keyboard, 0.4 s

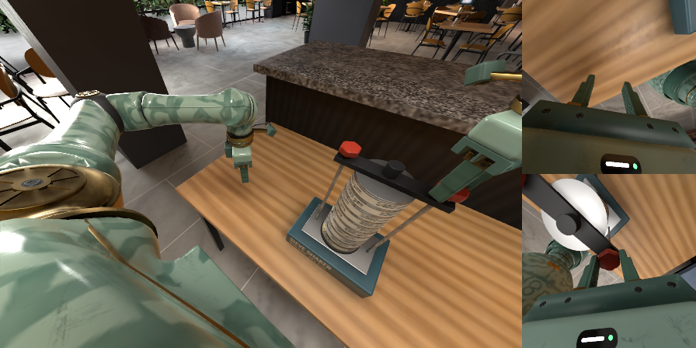R 291 212 160, 0 100 0, 95 0 32, 35. L -52 402 370, 1 100 0, 12 0 -99, 50. Base. Camera 576, 0 74 67, 100 0 0

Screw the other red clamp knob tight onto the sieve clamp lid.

R> d1 s1 e48 x12
